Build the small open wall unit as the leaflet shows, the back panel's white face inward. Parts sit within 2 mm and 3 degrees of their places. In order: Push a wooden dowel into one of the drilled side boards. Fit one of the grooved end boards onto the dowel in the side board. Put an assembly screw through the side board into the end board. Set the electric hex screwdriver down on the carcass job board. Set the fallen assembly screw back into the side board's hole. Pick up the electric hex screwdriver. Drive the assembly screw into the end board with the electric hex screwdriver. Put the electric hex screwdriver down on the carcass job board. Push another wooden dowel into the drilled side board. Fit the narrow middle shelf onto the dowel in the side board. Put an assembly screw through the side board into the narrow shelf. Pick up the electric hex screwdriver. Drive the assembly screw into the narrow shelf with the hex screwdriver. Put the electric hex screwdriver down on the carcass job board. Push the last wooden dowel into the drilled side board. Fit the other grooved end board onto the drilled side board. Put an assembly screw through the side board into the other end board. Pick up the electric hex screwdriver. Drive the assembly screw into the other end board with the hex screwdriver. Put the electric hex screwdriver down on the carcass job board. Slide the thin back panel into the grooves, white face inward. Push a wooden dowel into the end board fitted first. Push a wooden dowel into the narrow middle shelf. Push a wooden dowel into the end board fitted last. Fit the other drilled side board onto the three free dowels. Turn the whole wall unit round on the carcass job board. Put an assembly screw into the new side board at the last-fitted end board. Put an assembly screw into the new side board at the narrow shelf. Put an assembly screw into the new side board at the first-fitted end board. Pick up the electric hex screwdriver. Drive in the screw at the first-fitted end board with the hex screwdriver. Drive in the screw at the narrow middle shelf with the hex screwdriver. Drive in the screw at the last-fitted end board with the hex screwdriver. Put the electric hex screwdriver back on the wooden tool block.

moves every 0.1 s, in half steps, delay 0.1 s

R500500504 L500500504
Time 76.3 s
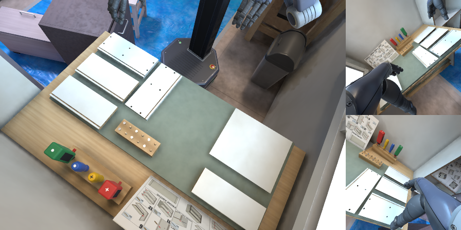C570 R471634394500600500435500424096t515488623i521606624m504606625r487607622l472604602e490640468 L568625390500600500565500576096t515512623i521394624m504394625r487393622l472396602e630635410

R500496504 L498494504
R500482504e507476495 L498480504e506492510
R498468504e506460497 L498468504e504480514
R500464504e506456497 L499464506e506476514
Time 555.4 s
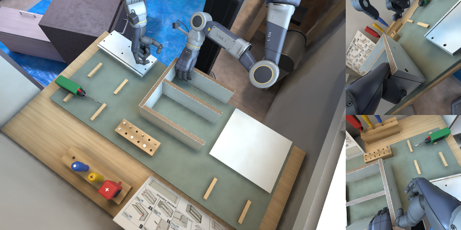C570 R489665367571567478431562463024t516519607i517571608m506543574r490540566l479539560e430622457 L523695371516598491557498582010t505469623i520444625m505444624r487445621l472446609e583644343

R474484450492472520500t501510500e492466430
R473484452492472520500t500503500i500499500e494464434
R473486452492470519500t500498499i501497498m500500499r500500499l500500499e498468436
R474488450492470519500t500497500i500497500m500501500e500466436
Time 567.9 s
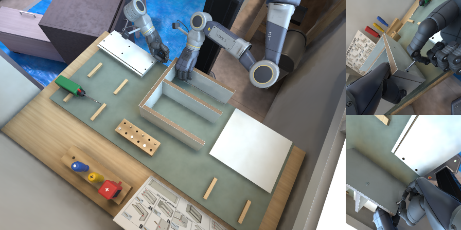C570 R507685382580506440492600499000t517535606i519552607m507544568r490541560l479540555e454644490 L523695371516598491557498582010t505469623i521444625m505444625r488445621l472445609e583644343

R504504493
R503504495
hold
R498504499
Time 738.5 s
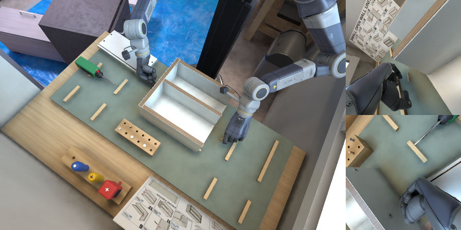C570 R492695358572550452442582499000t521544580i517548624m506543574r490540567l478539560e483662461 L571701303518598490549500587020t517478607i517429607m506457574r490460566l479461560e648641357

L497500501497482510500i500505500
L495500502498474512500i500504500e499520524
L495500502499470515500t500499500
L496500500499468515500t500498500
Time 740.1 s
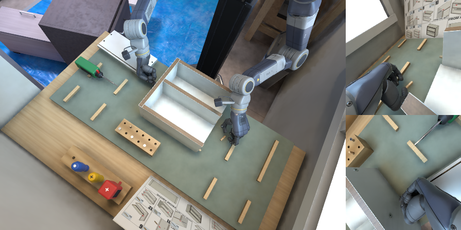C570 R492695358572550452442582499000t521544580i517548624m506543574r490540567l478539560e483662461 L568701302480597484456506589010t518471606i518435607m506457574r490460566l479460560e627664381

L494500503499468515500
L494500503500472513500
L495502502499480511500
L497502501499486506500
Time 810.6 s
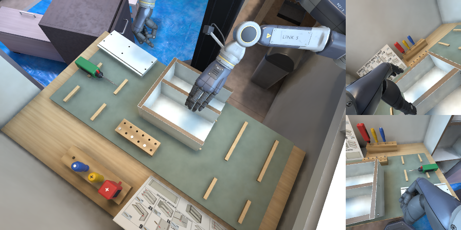C570 R487666386546583469416529454000t521544580i518547624m506543574r490540567l478539560e466653484 L530656326489599487564517575096t515512623i521399626m504394625r488394622l472397603e628601339

Rt498499514i498518504m499502507r500500502
Rt496482536i498547502m498517529r499504520l500499509
Rt496452539i501568489m498554540r497534545l498511533
Rt495428514i503563478m498576525r497571541l494549543
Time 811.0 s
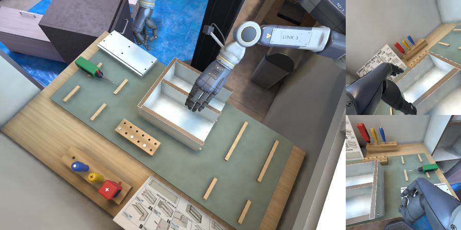C570 R487666386546583469416529454037t517526616i515593627m504563606r489546592l477538574e466653484 L530656326489599487564517575096t515512623i521399626m504394625r488394622l472396602e628601339

Rt496440493i504537480m500568502r499584513l492584514
Rt499466483i504515488l493571489
Rt501488491i503504497l497537478
Rt501496495r500506496
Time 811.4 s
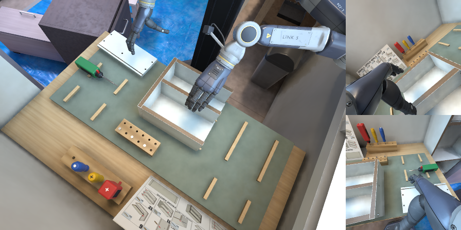C570 R487666386546583469416529454096t514466609i520629607m504629609r488627607l469619590e466653484 L530656326489599487564517575096t515512623i521399626m504394625r488394622l472396602e628601339

hold
Rt500502502i500496503m500498502r500498502l502498502 Lt500494502i500499500m500504501r500502500l500502501
R492504507498498504500t500504505i500493506m500495505r500495504l502496505 Lt500483502i500508500m500512501r500510500l500508504
R484506509501494507500i500493505r500495504 Lt500483501i500509500m500513500r500511500l500508504
R474510516501488514500t500503503i500495504m500495504r500495504l501497503 Li500510499m500511500r500510499
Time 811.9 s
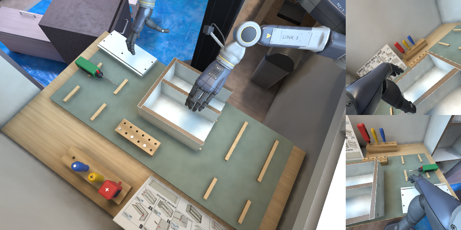C570 R486666387545584469416527452096t515467610i521625611m504627612r488627608l470622587e465652486 L530656326489599487564517575083t515501625i521404626m504402626r488401622l472401605e628601339

R463514519503484520500t500503502m500496503r500496503l501497503e475472516 Lt500490500i500509500m500512500r500510499l500506503
R457516522503482524500t500504502m500497502r500498502e473464522 Lt500486500i500511500m500512500r500511500l500513503
R453518525504478527500t500501500i500498501m500499500e475464525 Lt500485500i500511500m500512500r500513500l501518502
R452522527504478527500t500507504i500494503m500497501 Li500510500m500512500r500512500l501514501
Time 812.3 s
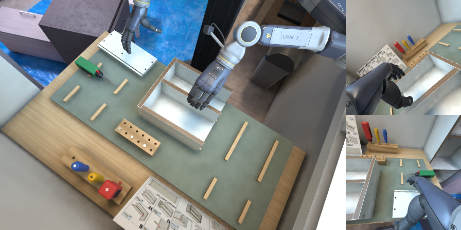C570 R478669391534591476420515442096t515471613i521622614m504622615r488623611l471618591e461643494 L530656326489599487564517575053t515485625i521417626m504418625r488414622l472414609e628601339

R452528527504478527500t500501501i500500499m500500501 Lt500498500i500510500m500505500r500512500l500509500
R453544525504478527500t500506503i500496501m500498501 Lt500499500i500506500m500506500r500505500
R453562525504480527500t500496498i500503499m500501500e481454524 Li500501500m500502500r500504500
R456572524504480527500t500497498e478456516 Lt500493499i500503499m500504499
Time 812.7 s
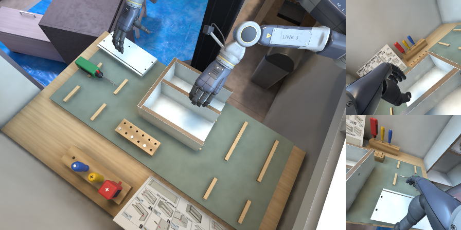C570 R467677396518597483429501430096t515476615i521618615m504621616r488623611l471618591e458633503 L530656326489599487564517575037t515479625i521428626m504427626r488426622l472426609e628601339

R459574522503480524500i500503499e479464505 Lt500499500i500502500m500501500
R468558517501486519500e485480499 Lt500494499i500506499m500503499
R477540513501492512500 Lt500502500i501500500m501500500
R487522507502496505500 Li500499500m500499500
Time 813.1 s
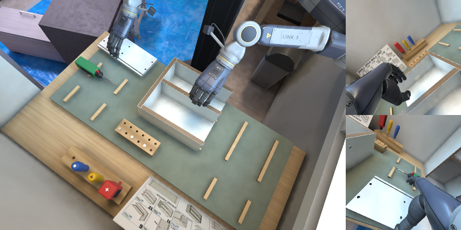C570 R458691400503599487439491421096t515473614i521621614m504622616r488623611l471618591e455626505 L530656326489599487564517575029t515474624i521432625m504430625r488428621l472426609e628601339

Lm500499501
Li500499500
R498502504
hold
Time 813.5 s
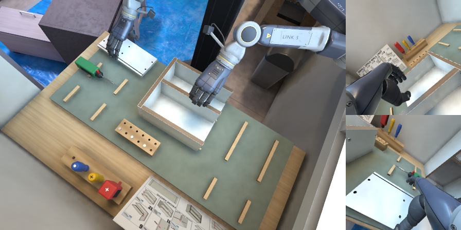C570 R457692400502599488440491420096t515473614i521621614m504622616r488623611l471618591e455626505 L530656326489599487564517575033t515477624i521430625m504429626r488428621l472426609e628601339

hold
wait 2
R497502501
R498502499
hold
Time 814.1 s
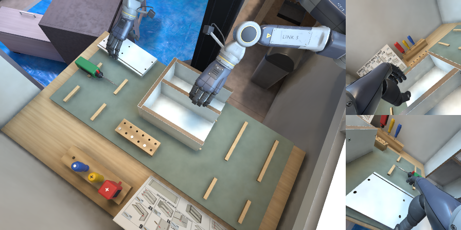C570 R457692400502599488440491420096t515473614i521621614m504622616r488623611l471618591e455626504 L530656326489599487564517575033t515477624i521429625m504429626r488428621l472426609e628601339

hold
R498514504
R498528504
R499538502
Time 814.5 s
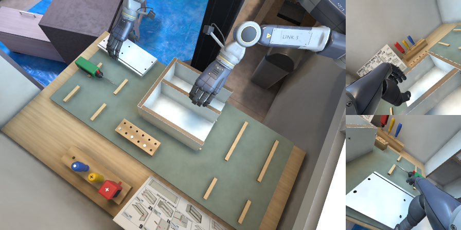C570 R457695400502599488440491420096t515473614i521621614m504622616r488623611l471618591e456628504 L530656326489599487564517575033t515477624i521429625m504429626r488428621l472426609e628601339

R499540502e504522488
R499532502e496512486
R499520502e493506487
R499512502e496506491
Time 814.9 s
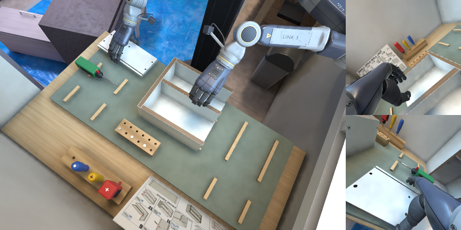C570 R458701400502599488440491420096t515473614i521621614m504622616r488623611l471618591e456630503 L530656326489599487564517575033t515477624i521429625m504429626r488428621l472426609e628601339

Re499508493
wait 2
Rt500504503i500495504m500495504r500495504l500497503
Rt500505504
Rt500505503i500494504m500494504r500495504l500496503
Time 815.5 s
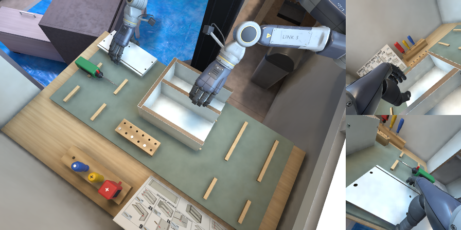C570 R458702400502599488440491420096t515474615i521620615m504621617r488622612l471618592e456630503 L530656326489599487564517575033t515477624i521429625m504429626r488428621l472426609e628601339

Rt501499499i500493504m500494503r500494504l500496504
Rt501498498i500494504m500494503r500494504l500496504
Ri500499500m500495503r500494503l500496504
Rm500495503r500494503l501496503
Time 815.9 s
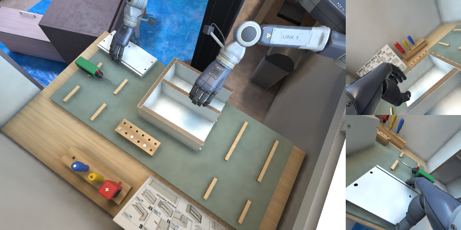C570 R458702400502599487440491420096t515475615i521614620m504613622r488614618l471613596e455630503 L530656326489599487564517575033t515477624i521429625m504429626r488428621l472426609e628601339

Rt500503502i500493503m500499500r500493503l501493505
Rt500511505i500489505m500498500r500498501
Rt500517507i500486505m500496500r500496501
Rt500517506i500486505m500494501r500495501
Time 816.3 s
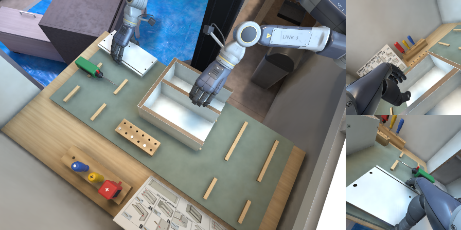C570 R458702400502599487440491420096t515478617i521612621m504611623r488611620l472605602e456630503 L530656326489599487564517575033t515477624i521429625m504429626r488428621l472426609e628601339

R497504501500500500500t500514505i499485505
R497504501t499512504i499484505m500493501
hold
hold
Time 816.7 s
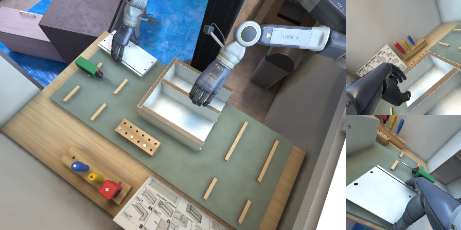C570 R458702400502599487441491420096t516480619i521612621m504611623r487611620l472604602e455629503 L530656326489599487564517575033t515477624i521429625m504429626r488428621l472426609e628601339

hold
Rt498511503i500483505
R497504501
R497502501
R497500501t497510502
R497498501
R497494501
R499492502t496509502m500492501r501494502
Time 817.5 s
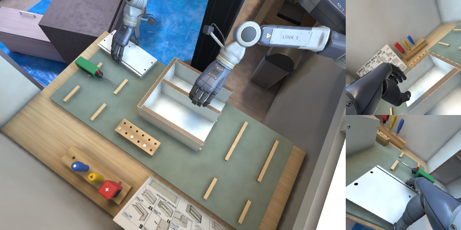C570 R457701400502599487441491420096t516480619i521612621m504611623r487611620l472604602e455629503 L530656326489599487564517575033t515477624i521429625m504429626r488428621l472426609e628601339

R499494502
R498494504
R498494504t496508502
R497496501
